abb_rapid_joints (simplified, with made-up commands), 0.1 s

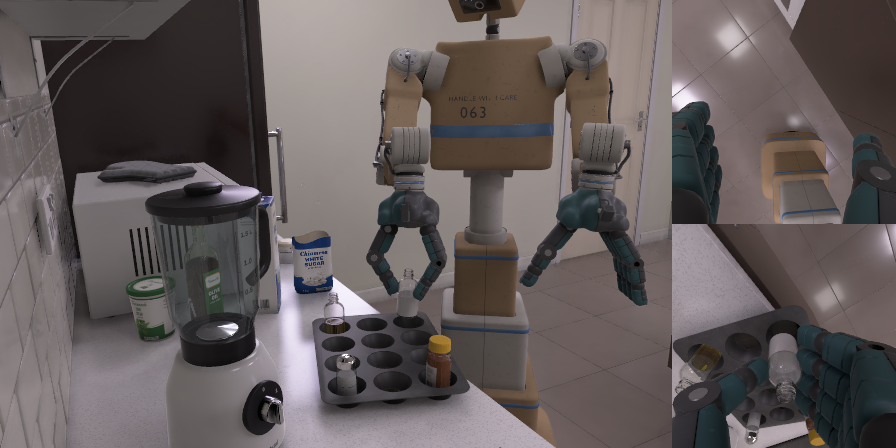R joints 45 6 69 7 -100 -78, 677 -180 1019, 21 0 -98, 1 100 0, 29, tips 0 -30 179, 43 25 183, 14 25 183, -14 25 183, -43 25 183. L joints 38 3 81 10 -109 104, 610 148 1012, 12 -9 -99, 1 -100 9, 156, tips 0 97 180, 43 -93 183, 14 -93 183, -14 -93 183, -43 -93 183. Torso joints 675. Camera 1676 -94 1409, -94 -21 -26, -21 98 -4
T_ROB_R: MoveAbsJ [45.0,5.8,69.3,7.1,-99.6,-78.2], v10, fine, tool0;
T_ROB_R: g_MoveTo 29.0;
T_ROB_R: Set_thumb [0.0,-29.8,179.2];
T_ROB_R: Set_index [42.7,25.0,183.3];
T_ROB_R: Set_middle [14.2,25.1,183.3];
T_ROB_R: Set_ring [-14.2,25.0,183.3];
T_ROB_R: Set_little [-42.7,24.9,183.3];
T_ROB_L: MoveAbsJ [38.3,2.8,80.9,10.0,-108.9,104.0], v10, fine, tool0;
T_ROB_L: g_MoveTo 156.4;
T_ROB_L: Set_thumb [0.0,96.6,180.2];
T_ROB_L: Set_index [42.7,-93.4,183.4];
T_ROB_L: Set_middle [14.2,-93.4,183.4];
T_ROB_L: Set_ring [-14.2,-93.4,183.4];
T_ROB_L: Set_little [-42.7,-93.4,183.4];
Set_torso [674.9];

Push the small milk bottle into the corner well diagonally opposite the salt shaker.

T_ROB_R: MoveAbsJ [44.1,6.0,69.8,8.0,-98.7,-78.2], v40, fine, tool0;
T_ROB_R: g_MoveTo 14.6;
T_ROB_R: Set_thumb [0.0,-4.8,169.4];
T_ROB_R: Set_index [42.7,13.5,179.3];
T_ROB_R: Set_middle [14.2,12.6,179.3];
T_ROB_R: Set_ring [-14.2,12.5,179.3];
T_ROB_R: Set_little [-42.7,13.5,179.3];
